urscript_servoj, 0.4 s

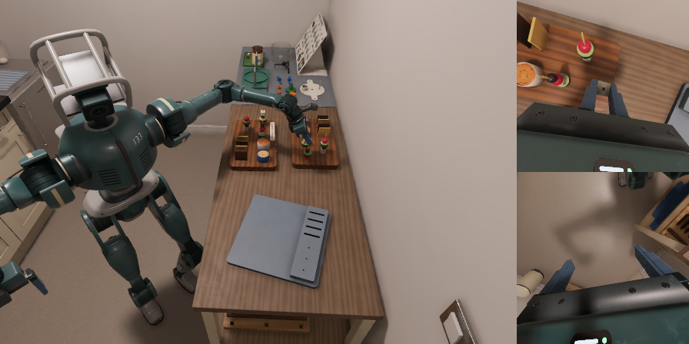R joints 145 87 -122 115 102 -109 29, 333 -417 233, 0 0 -100, 0 100 0, 110. L joints 110 107 -103 93 -111 70 32, 345 695 138, 36 35 -87, 69 -72 -1, 21. Torso joints 390. Base. Camera 976 -233 1011, -51 50 -70, 70 72 0
servoj([2.5281, 1.5154, -2.1288, 2.0039, 1.7888, -1.9103, 0.5116]) # right
rq_move(0) # right
servoj([1.9168, 1.8618, -1.7992, 1.6167, -1.9411, 1.2304, 0.5572]) # left
rq_move(207) # left
set_torso([0.390])
set_base([0.000, 0.000, 0.0000])

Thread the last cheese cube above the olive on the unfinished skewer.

servoj([1.9187, 1.8705, -1.9040, 1.6155, -1.9606, 1.1310, 0.5893]) # left
rq_move(211) # left
set_base([0.000, 0.000, 0.0001])
